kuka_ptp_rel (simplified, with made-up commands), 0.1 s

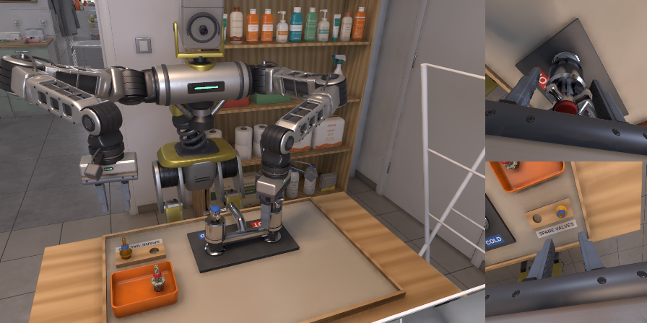R joints 122 59 -124 105 -76 81 -135, 429 -301 995, 0 0 -100, -10 -100 0, 36. L joints 96 19 -104 81 -83 79 -77, 491 63 928, 0 0 -100, 67 -74 0, 74. Torso joints 414. Base. Camera 1138 -274 1437, -84 33 -44, 35 94 2

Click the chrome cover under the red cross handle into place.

R: PTP_REL {A1 -0.03, A2 -0.02, A3 0.00, A4 -0.05, A5 0.01, A6 -0.01, A7 -0.03}
L: PTP_REL {A1 -0.10, A2 -0.07, A3 -0.06, A4 -0.12, A5 -0.04, A6 -0.06, A7 0.05}
L: GRIP(34.9)
